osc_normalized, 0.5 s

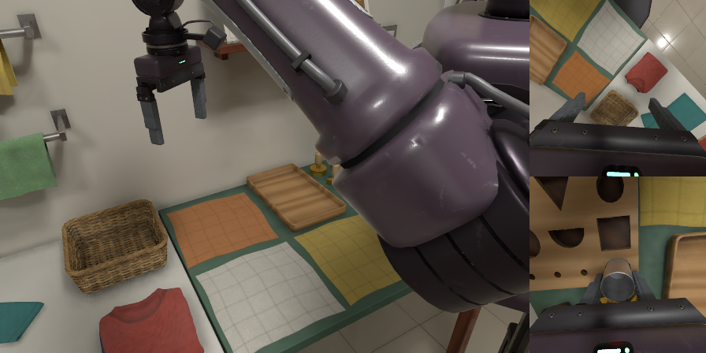R 287 -550 71, 0 0 -100, 58 81 0, 49. L 512 -17 406, 0 0 -100, 0 100 0, 110. Base. Camera 102 451 648, 40 -76 -51, -89 -45 -4

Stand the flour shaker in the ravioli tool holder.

[0.001, 0.006, -0.060, 0.000, 0.000, 0.000, 0.30, -0.002, 0.002, 0.001, 0.000, 0.000, 0.000, -1.00, 0.000, 0.000, 0.000]
